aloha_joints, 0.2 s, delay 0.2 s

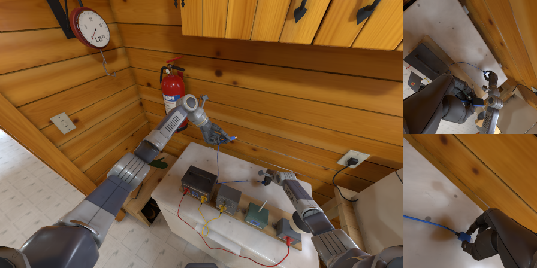R joints 52 39 -68 43 35 -33 13, 561 -403 41, -5 6 -100, 95 -30 -7, 4, tips 15 33 124, 16 59 125, 6 44 67, -10 40 59, -21 40 54. L joints -1 69 -42 48 77 -89 98, 563 -121 418, -37 -90 -24, -28 -14 95, 0, tips 11 -39 123, 25 -62 127, 5 -47 122, -10 -43 56, -22 -42 51. Torso joints 831. Base. Head 0 42. Camera 119 -2 849, 74 0 -67, 0 -100 0
[-0.020, 1.201, -0.728, 0.835, 1.344, -1.556, 1.707, 0.00, 0.011, -0.039, 0.123, 0.025, -0.062, 0.127, 0.005, -0.047, 0.122, -0.010, -0.043, 0.056, -0.022, -0.042, 0.051, 0.916, 0.685, -1.194, 0.752, 0.610, -0.577, 0.233, 0.04, 0.015, 0.033, 0.124, 0.016, 0.059, 0.125, 0.006, 0.044, 0.067, -0.010, 0.040, 0.059, -0.021, 0.040, 0.054, 0.831, 0.000, 0.000, 0.000, -0.002, 0.732]

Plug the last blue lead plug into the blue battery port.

[0.022, 1.211, -0.724, 0.858, 1.349, -1.596, 1.711, 0.00, 0.017, -0.062, 0.114, 0.021, -0.044, 0.120, 0.005, -0.044, 0.120, -0.010, -0.044, 0.055, -0.021, -0.041, 0.052, 1.114, 0.671, -1.241, 1.091, 0.561, -0.795, 0.245, 0.00, 0.017, 0.051, 0.118, 0.019, 0.042, 0.118, 0.006, 0.044, 0.063, -0.010, 0.042, 0.057, -0.021, 0.041, 0.052, 0.832, 0.000, 0.000, 0.000, 0.000, 0.732]
